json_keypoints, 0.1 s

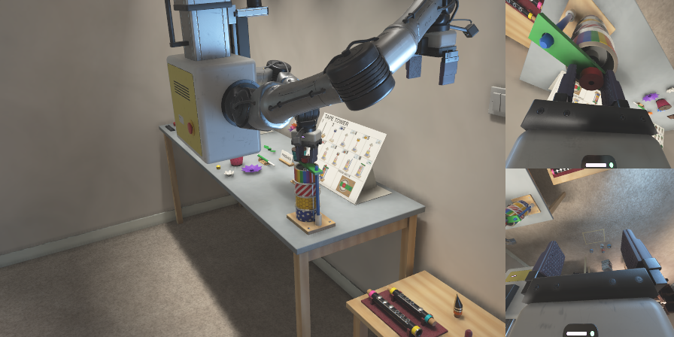R 387 -473 607, 0 0 -100, 0 -100 0, 94. L 341 30 253, 0 0 -100, -51 86 0, 42. Base. Camera -429 -1286 834, 36 85 -37, 91 -41 -7
{"right": {"points": [387.1, -472.4, 727.3, 387.0, -415.5, 607.3, 387.2, -529.5, 607.4]}, "left": {"points": [341.0, 29.8, 372.8, 325.3, 56.1, 252.7, 356.9, 3.0, 252.9]}, "base": [0.0, 0.0, 0.000]}

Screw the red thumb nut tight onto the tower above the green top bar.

{"left": {"points": [340.8, 29.7, 372.8, 328.9, 49.6, 252.7, 352.9, 9.2, 252.9]}, "base": [-0.1, 0.0, 0.000]}
